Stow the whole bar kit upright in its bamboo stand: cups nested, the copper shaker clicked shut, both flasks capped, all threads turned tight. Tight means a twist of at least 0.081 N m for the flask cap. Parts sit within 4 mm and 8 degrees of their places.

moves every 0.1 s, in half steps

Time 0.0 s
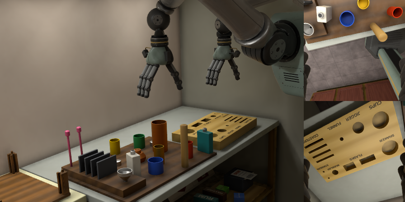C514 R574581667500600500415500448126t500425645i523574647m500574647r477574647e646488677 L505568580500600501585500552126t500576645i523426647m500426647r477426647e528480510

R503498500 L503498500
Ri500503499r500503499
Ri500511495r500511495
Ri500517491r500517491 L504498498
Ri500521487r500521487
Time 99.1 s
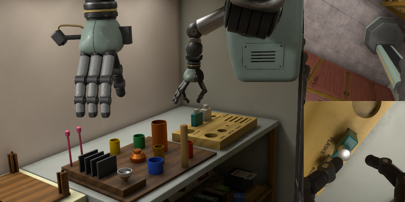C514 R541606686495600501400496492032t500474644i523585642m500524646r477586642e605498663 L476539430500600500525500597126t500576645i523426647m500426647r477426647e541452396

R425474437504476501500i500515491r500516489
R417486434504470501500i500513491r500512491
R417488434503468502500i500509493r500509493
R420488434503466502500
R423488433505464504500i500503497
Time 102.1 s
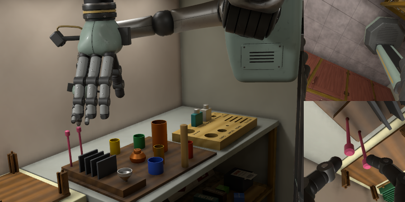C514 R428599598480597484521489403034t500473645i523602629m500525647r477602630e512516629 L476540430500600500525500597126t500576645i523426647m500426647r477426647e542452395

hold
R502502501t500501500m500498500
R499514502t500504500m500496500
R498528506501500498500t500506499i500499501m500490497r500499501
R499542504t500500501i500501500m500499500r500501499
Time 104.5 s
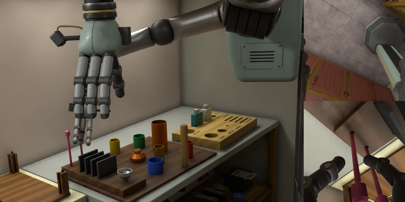C514 R428618599481597484521488403024t500478645i523598633m500520647r477602630e510524623 L476540430500600500525500597126t500576645i523426647m500426647r477426647e542452395

Rt500504500i500504496m500495500
Rt500504500m500495500
Rt500504500m500495500
Rt500504500m500495500
Rt500504500m500495500
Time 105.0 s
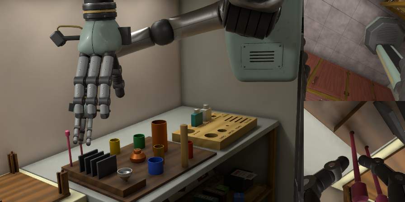C514 R428618599481597484521488403011t500484645i523598633m500513647r477602630e510524623 L476540430500600500525500597126t500576645i523426647m500426647r477426647e542452395

Rt500504500m500495500
Rt500504500m500495500
Rt500504501m500495500
Rt500499500m500499499
R503498502t500503499i500504497m500493497r500500499
Rt500507496i500501500m500487493r500497502
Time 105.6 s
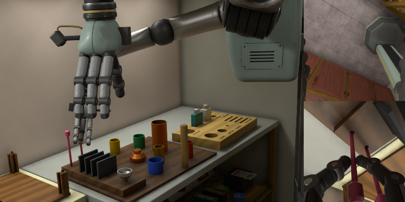C514 R428618599481597484521488403005t500486645i523599633m500509647r477601630e510524623 L476540430500600500525500597126t500576645i523426647m500426647r477426647e542452395

Rt500510495i500497503m500484492r500494505
Ri500493506r500494505
Rt500510496i500492506r500495504
Ri500494505r500496503
Ri500496503
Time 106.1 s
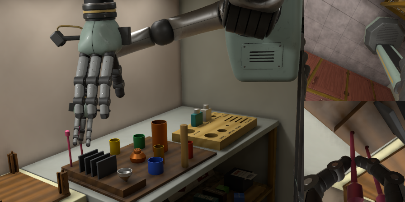C514 R427618599481597484521488403002t500488644i523591639m500507646r477592638e510524623 L476540430500600500525500597126t500576645i523426647m500426647r477426647e542452395

Rr500497502
R504486501
R502468501
R502442504
R507418508500502500500
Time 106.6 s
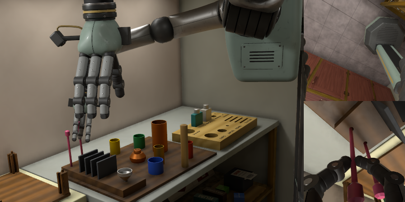C514 R427612599481597484521488403002t500488644i523590640m500507646r477589640e510521625 L476540430500600500525500597126t500576645i523426647m500426647r477426647e542452395

R527420524501506498500
R555446549501510498500
R573470568500514500500
R581482575499518502500
R582488573500520500500
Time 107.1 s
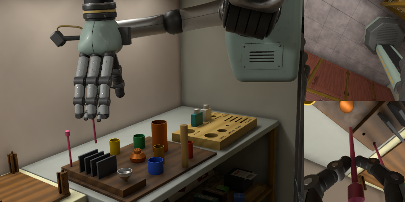C514 R441598612479597487510489401002t500488644i523590640m500507646r477589640e525516644 L476539430500600500525500597126t500576645i523426647m500426647r477426647e542452395

R579490571500520500500e580492561
R579492568500520500500
R581490569500522500500
R581490572500524500500
R581490572502526501500
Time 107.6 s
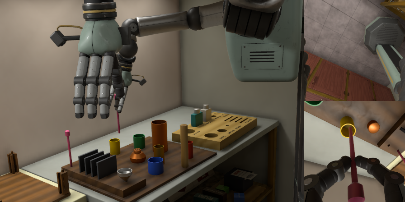C514 R463596632477597492489489401002t500488644i523590640m500507646r477589640e549514659 L476539430500600500525500597126t500576645i523426647m500426647r477426647e542452396

R581492572501526498500
R579492571501526498500
R579492571500526500500
R581492569500528500500
R581492569502528501500
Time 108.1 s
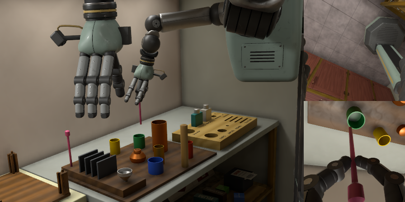C514 R485594652476597499464490407002t500488644i523590640m500507646r477589640e573511665 L476539430500600500525500597126t500576645i523426647m500426647r477426647e541452396

R581492572503528500500
R579492571501528498500
R579494571500528500500
R581496569500528500500
R581494569501528498500
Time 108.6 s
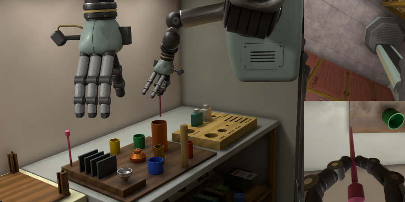C514 R507592672476597507441491420002t500488644i523590640m500507646r477589640e595505665 L476539430500600500525500597126t500576645i523426647m500426647r477426647e541452396

R581494569503530500500
R582496570503530500500
R581496569500528500500e554488487
R578496569500526500500i500499501m500486494r500499501e547496486
R578496569502526501500e544490484
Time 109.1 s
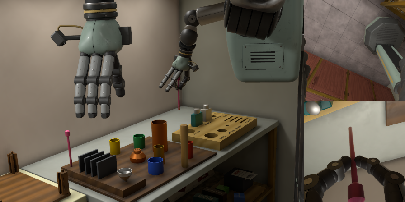C514 R529591691479597514421492439002t500488644i523590640m500507646r477589640e611501661 L476539430500600500525500597126t500576645i523426647m500426647r477426647e541452396

R578496569503526500500e534486486
R579496568501526498500r500500499e534490486
R579496568501524498500
R579498571503524500500
R579500568503522500500
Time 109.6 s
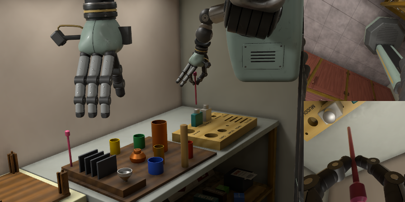C514 R550591711484597520409493459002t500488644i523589640m500508646r477584643e619498657 L476539430500600500525500597126t500576645i523426647m500426647r477426647e541452396

R579506568500520500500
R576518568500520500500
R571534564501518498500
R566544558501514498500
R554544545503510500500
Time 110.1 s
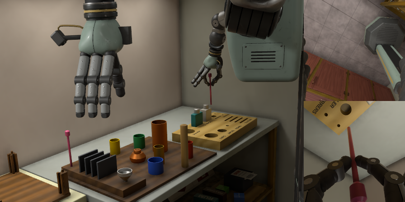C514 R570598730488597522403494475002t500488644i523589640m500508646r477584643e618498658 L476539430500600500525500597126t500576645i523426647m500426647r477426647e541452396

R538540530503508500500
R520526513
R509510502
hold
hold
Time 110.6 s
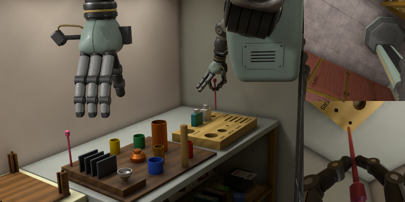C514 R575605734489597523402494479002t500488644i523589640m500508646r477584643e616500659 L476539430500600500525500597126t500576645i523426647m500426647r477426647e541452396

hold
hold
hold
R498498496499500502500
hold
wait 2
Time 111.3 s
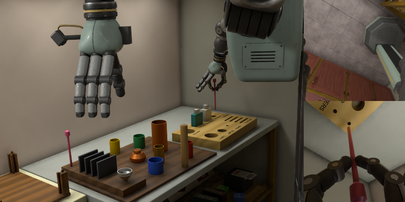C514 R575605734488597523403493479002t500488644i523589640m500508646r477584643e616500659 L476539430500600500525500597126t500576645i523426647m500426647r477426647e541452396

R501504496
R500514497
R500518497
R498514499
R500508497
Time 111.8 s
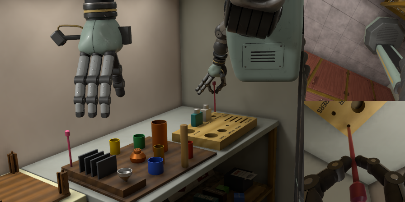C514 R574609734489597523402493479002t500488644i523589640m500508646r477584643e614501660 L476539430500600500525500597126t500576645i523426647m500426647r477426647e541452396

hold
hold
hold
hold
hold
R501500498499500502500
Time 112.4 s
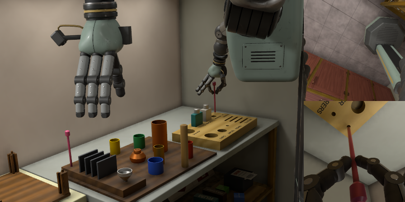C514 R574609734488597523403493479002t500488644i523589640m500508646r477584643e614501660 L476539430500600500525500597126t500576645i523426647m500426647r477426647e541452396

R503504500498500503500
R506508499
R504508498
R502508497
R502508497
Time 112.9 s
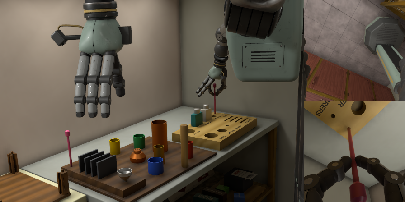C514 R575612734487597522403492479002t500488644i523589640m500508646r477584643e613502660 L476539430500600500525500597126t500576645i523426647m500426647r477426647e541452396

R501508498
R500508497
R500508497
R500508497
R500506497
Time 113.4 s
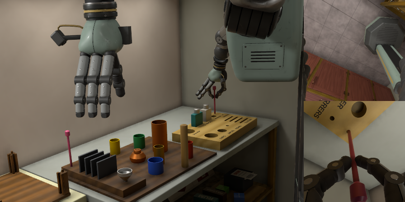C514 R574615734487597522403492479002t500488644i523589640m500508646r477584643e611503661 L476539430500600500525500597126t500576645i523426647m500426647r477426647e541452396

R500506497
R500506497
R500508497
R500508497
R500506497
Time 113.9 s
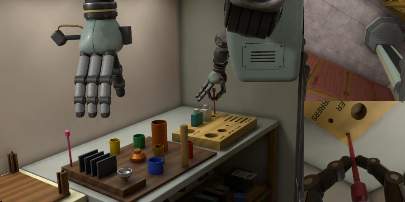C514 R574617734487597522403492479002t500488644i523589640m500508646r477584643e610503662 L476539430500600500525500597126t500576645i523426647m500426647r477426647e541452396

hold
R501500498
R501498498
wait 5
Rt500505498m500492497r500503498
Rt500501500m500499500r500501500
Rt500499500m500501500
Rt500499500
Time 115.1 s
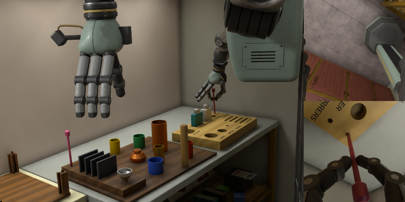C514 R574617734487597522403492479004t500488644i523589640m500509647r477584643e609504662 L476539430500600500525500597126t500576645i523426647m500426647r477426647e541452396

Rt500499500m500500499
Rt500498500i500501499m500501500
Rt500494500i500503498m500506500r500504497
Rt500489500i500508494m500511499r500511493
Ri500509493m500511499
Rt500494500i500509493m500507500r500511492
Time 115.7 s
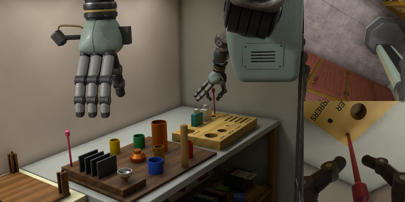C514 R574617734487597522403492479024t500478645i523594636m500520646r477593637e609504662 L476539430500600500525500597126t500576645i523426647m500426647r477426647e541452396

Rt500498500i500508493r500509493
Rr500508494
Ri500504496
Ri500503498
Rr500502498
Ri500504496
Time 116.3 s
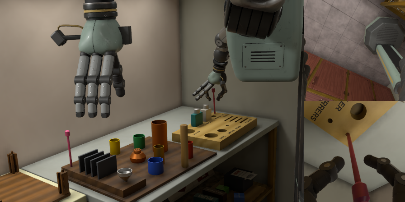C514 R574617734487597522403492479027t500477645i523599632m500521647r477601631e609504662 L476539430500600500525500597126t500576645i523426647m500426647r477426647e541452396

Ri500503497
R502486497t500498500m500503500
R502464497r500503497
R501438498i500501499
R501412498m500501500
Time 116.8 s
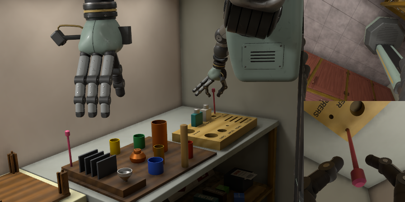C514 R574610734487597522403492479031t500475645i523602629m500524647r477601631e613501660 L476539430500600500525500597126t500576645i523426647m500426647r477426647e541452396

R499396494
R495390491
R477412474498496499500
R449446449498492499500
R429478431500488500500e508502496
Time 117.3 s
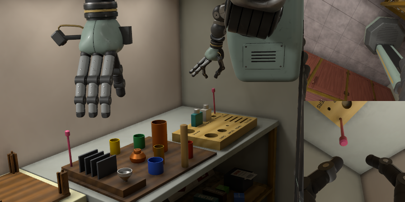C514 R568587728487597521403492476031t500475645i523602629m500524647r477601631e620495657 L476539430500600500525500597126t500576645i523426647m500426647r477426647e541452396

R420494424499486502500
R420500421497484500500
R423500421500484500500
R424500422500484500500
R423500421499482502500
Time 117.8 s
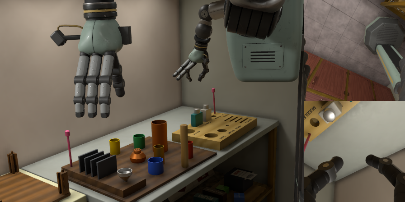C514 R546587707484597519408492462031t500475645i523602629m500524647r477601631e618496658 L476539430500600500525500597126t500576645i523426647m500426647r477426647e541452396

R421500422499482502500
R420500424498480499500
R422500425498480499500
R421500422499480502500
R421502422499480502500
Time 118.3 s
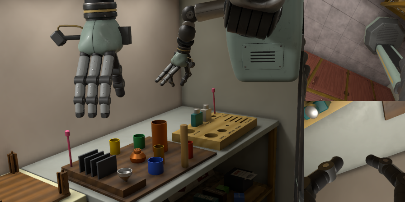C514 R523587686481597515416491446031t500475645i523602629m500524647r477601631e607500662 L476539430500600500525500597126t500576645i523426647m500426647r477426647e541452396

R423502423500478500500
R423502423500478500500
R421502422499478502500
R422502425497478500500
R422502425498478499500e414520506
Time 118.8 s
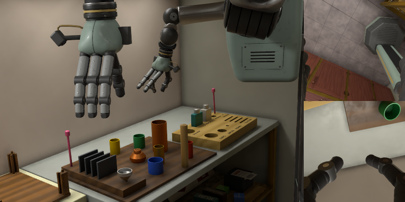C514 R501588665478597509429491430031t500475645i523602629m500524647r477601631e588508666 L476539430500600500525500597126t500576645i523426647m500426647r477426647e541452396

R423504423500478500500
R423502423500480500500
R423506421500478500500
R422504425499478502500e408510483
R423506423499478502500e405496478
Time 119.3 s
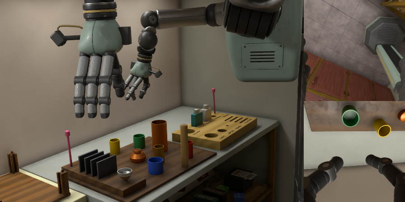C514 R479590644477597504445491417031t500475645i523602629m500524647r477601631e564512664 L476539430500600500525500597126t500576645i523426647m500426647r477426647e541452396

R422506425500480500500e406488474
R422506425500480500500
R422504425499480502500
R424506425499480502500
R424508425500482500500
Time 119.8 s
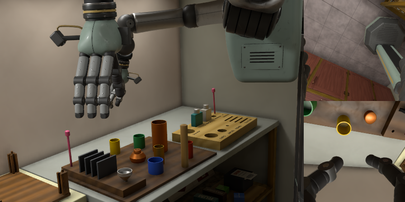C514 R457592624477597499462490408031t500475645i523602629m500524647r477601631e539512654 L476539430500600500525500597126t500576645i523426647m500426647r477426647e542452396

R423508423500482500500
R423508423500482500500
R423508423499484502500
R423508426499486502500
R425508427500486500500e426492410
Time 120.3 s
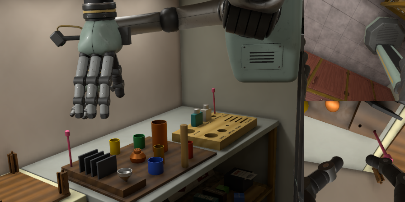C514 R434595602478597495478490403031t500475645i523602629m500524647r477601631e516514635 L476540430500600500525500597126t500576645i523426647m500426647r477426647e542452396

R426508429500486500500
R440512440500490503500
R456516455500492503500
R476512476
R493504492
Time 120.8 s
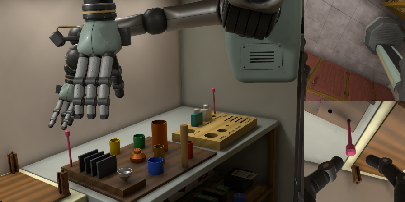C514 R419599587479597493487490401031t500475645i523603629m500524647r477601631e503513614 L476540429500600500525500597126t500576645i523426647m500426647r477426647e542452395

R503500502
hold
hold
hold
hold
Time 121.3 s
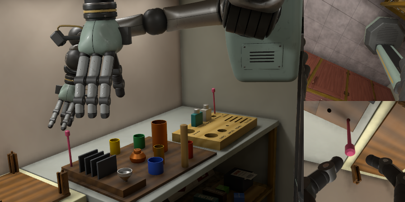C514 R419599588478597493486490401031t500475645i523603629m500524647r477601631e503513614 L476539430500600500525500597126t500576645i523426647m500426647r477426647e542452396

R505498504
hold
hold
hold
hold
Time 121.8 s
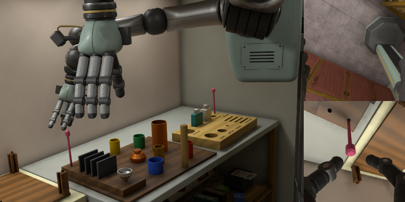C514 R419599588478597493486490401031t500475645i523603629m500524647r477601631e503513615 L476540430500600500525500597126t500576645i523426647m500426647r477426647e542452395

R502514504t500501500m500498500r500502498
R501530506498500499500
R502544504t500505499i500497502m500492498r500501499
R502552501499500502500t500502500i500500501m500498500r500502498
R503552500499500502500t500503500m500495499
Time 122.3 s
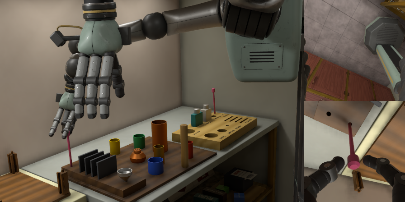C514 R418608588479597492487489401024t500477644i523601630m500519646r477600632e503518612 L476540430500600500525500597126t500576645i523426647m500426647r477426647e542452395

R504550501t500500501i500502499m500502501r500503497
R506538499r500504496
R506526499
R504512501
hold
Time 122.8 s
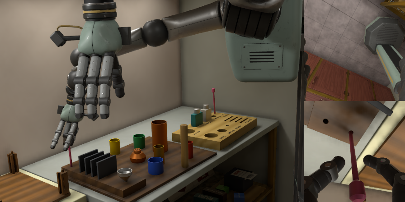C514 R419618588479597492486489402026t500477645i523603629m500521647r477599632e503524609 L476540430500600500525500597126t500576645i523426647m500426647r477426647e542452395

hold
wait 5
Rt500504500m500497500r500503497
Rt500506500m500495500
hold
Rt500506500m500495500
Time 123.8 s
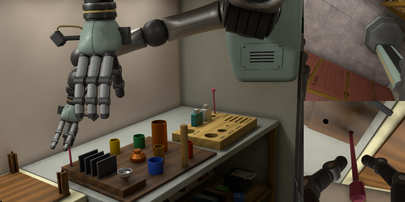C514 R419618588478597492486489402018t500481645i523603629m500517647r477599633e503524609 L476540430500600500525500597126t500576645i523426647m500426647r477426647e542452396

Rt500506500m500495500
Rt500506500m500495500
Rt500506500m500495500
Rt500506500m500495500
Rt500506500m500495500
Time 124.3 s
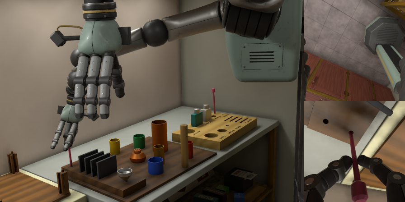C514 R419618588478597492486489402005t500489645i523603629m500511647r477599633e503524609 L476540430500600500525500597126t500576645i523426647m500426647r477426647e542452396

Rt500503499m500495498
Rt500506496i500497503m500489494r500501499
Rt500509494i500493506m500483491r500498502
Rt500510495i500492506r500495504
Rt500511495i500493506r500494504
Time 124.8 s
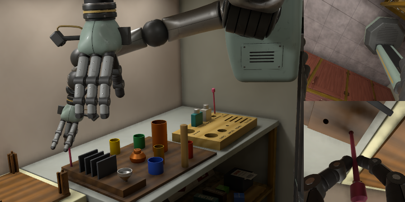C514 R419618588478597492486489402002t500490645i523597634m500509646r477596635e503524609 L476540430500600500525500597126t500576645i523426647m500426647r477426647e542452396

Ri500494505r500494504
Ri500493504r500495504
Rr500493504
R505486504
R503466505
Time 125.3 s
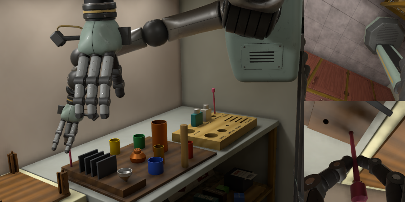C514 R419617588478597492487489402002t500490645i523585643m500509646r477586642e503523610 L476540430500600500525500597126t500576645i523426647m500426647r477426647e542452395

R505440507r500496502
R511416509r500495502
R529416525
R558440549r500496502
R579466568500500500500e558482597
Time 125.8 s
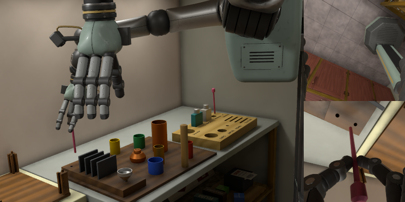C514 R425599594478597493486489401002t500490645i523584643m500509646r477580644e509515624 L476540429500600501525500597126t500576645i523426647m500426647r477426647e542452395

R587478574
R588486572500500500500
R586488571502500501500
R586486568
R586486568502500501500
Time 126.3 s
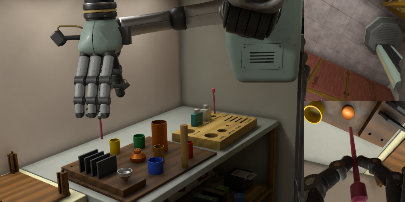C514 R448595614477597493486490401002t500490645i523584643m500509646r477578645e530513648 L476539430500600500525500597126t500576645i523426647m500426647r477426647e542452396

R586488571
R587488574502500501500
R586486571
R585488570502500501500
R585490570
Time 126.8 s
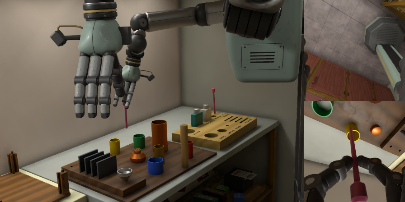C514 R471592633475597495487491401002t500490645i523584643m500509646r477578645e557511662 L476539430500600500525500597126t500576645i523426647m500426647r477426647e542452396

R585488570503500500500e592484522
R585488570504500501500e594480516
R585488570
R588490570502500501500
R588490570
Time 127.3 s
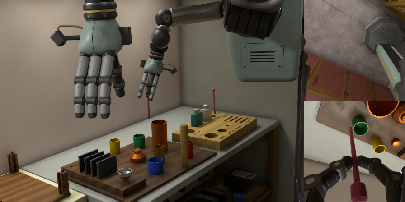C514 R495589653474596497487494401002t500490645i523584643m500509646r477578645e585506666 L476539430500600500525500597126t500576645i523426647m500426647r477426647e541452396

R586492568502500501500
R583490569
R585490570502500501500
R585492570502500501500
R586492571
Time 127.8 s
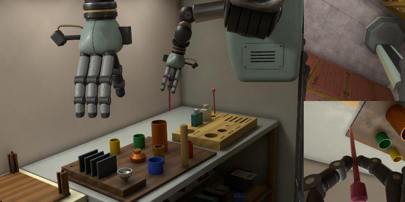C514 R518587672473596498487494401002t500490645i523584643m500509646r477578645e608502662 L476539430500600500525500597126t500576645i523426647m500426647r477426647e541452396

R585492570502500501500e561492477
R585492570e556498478
R586494568503500500500
R585496567
R588498570
